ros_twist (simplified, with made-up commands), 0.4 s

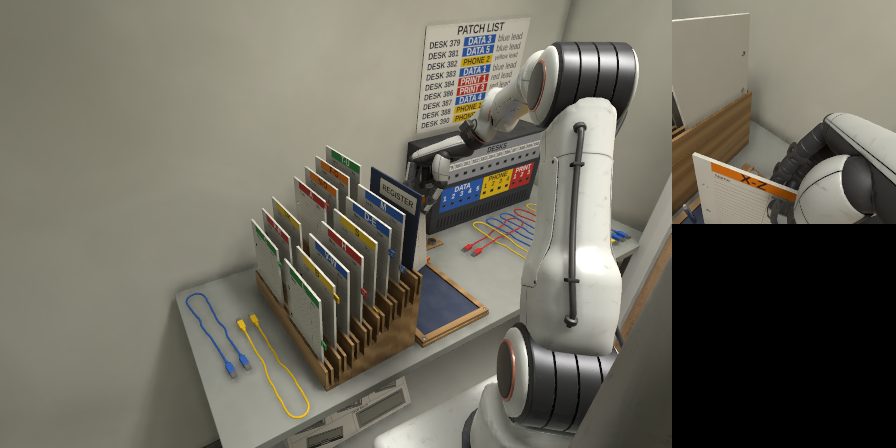R 603 -208 206, -19 32 -93, 95 31 -9, 6, tips 20 52 176, 34 78 178, 9 79 177, -15 61 79, -31 59 72. Base. Camera -100 373 705, 76 -37 -53, -44 -90 -1

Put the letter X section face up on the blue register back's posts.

twist: {linear: {x: -0.003, y: -0.018, z: -0.071}, angular: {x: 1.07, y: 0.41, z: -0.10}}
gripper: {position: 0.008}
thumb: {thumb_x: 0.000, thumb_y: 0.000, thumb_z: 0.000}
index: {index_x: 0.000, index_y: 0.002, index_z: 0.000}
middle: {middle_x: 0.000, middle_y: 0.000, middle_z: 0.000}
ring: {ring_x: 0.001, ring_y: -0.003, ring_z: 0.004}
little: {little_x: -0.001, little_y: -0.002, little_z: 0.001}
cmd_vel: {linear: {x: 0.000, y: 0.000}, angular: {z: 0.000}}
